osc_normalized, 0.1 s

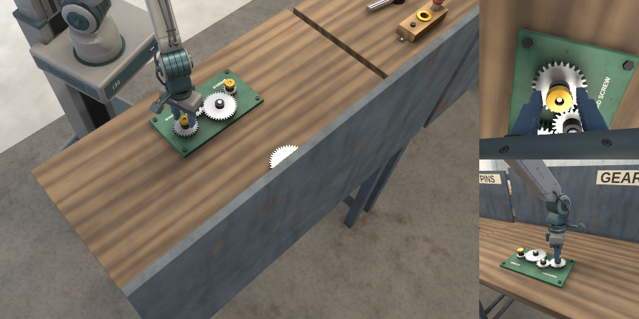R 471 -102 66, 0 0 -100, -100 -3 0, 40. Camera 1015 -685 1132, -27 44 -85, 85 53 0

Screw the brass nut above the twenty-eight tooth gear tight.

[-0.002, -0.003, 0.001, 0.010, 0.009, -0.008, 1.00]
